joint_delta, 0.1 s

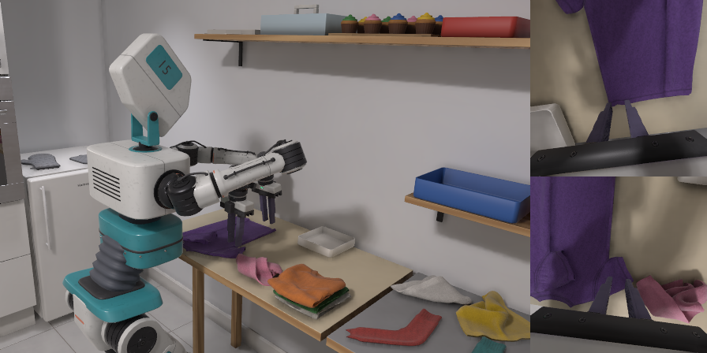R joints 114 32 -120 123 -80 63 83, 355 -109 837, 0 5 -100, -1 -100 -5, 30. L joints 90 -9 -96 37 89 -80 46, 612 -36 833, 14 -2 -99, 1 100 -2, 30. Torso joints 287. Base. Camera -647 -1195 1514, 70 66 -28, 69 -72 4

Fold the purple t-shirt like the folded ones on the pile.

R495518485498486504483500 L489456497440491503486500
